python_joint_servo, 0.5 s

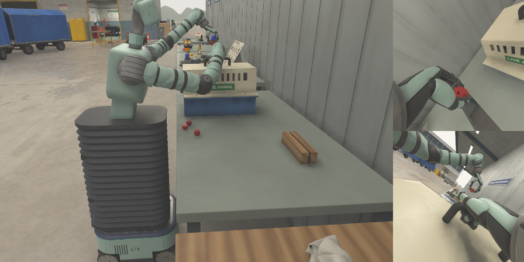R joints 85 3 -38 73 100 -65 4, 451 267 254, -16 50 -85, 9 87 49, 0, tips 54 81 67, 19 32 51, 4 36 45. L joints 66 90 -9 58 127 -116 15, 508 585 360, 0 0 -100, -98 20 0, 21, tips 13 -21 104, 18 -54 105, 4 -55 105. Torso joints 183. Base. Camera 260 -1379 507, 6 93 -37, 100 -7 -2
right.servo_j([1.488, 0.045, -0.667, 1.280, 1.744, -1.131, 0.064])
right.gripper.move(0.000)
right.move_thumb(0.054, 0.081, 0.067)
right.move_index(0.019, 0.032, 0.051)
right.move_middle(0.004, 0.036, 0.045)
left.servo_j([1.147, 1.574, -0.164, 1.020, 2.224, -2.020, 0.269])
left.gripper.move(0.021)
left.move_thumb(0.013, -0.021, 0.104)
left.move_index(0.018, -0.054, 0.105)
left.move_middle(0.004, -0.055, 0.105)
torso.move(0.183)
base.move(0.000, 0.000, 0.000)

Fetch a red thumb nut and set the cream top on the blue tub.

right.servo_j([1.489, 0.045, -0.667, 1.270, 1.749, -1.136, 0.055])
right.move_index(0.019, 0.035, 0.050)
right.move_middle(0.004, 0.037, 0.045)
left.servo_j([1.148, 1.573, -0.165, 1.019, 2.222, -2.020, 0.269])
left.gripper.move(0.006)
left.move_thumb(0.014, -0.034, 0.101)
left.move_index(0.017, -0.047, 0.103)
left.move_middle(0.004, -0.050, 0.104)
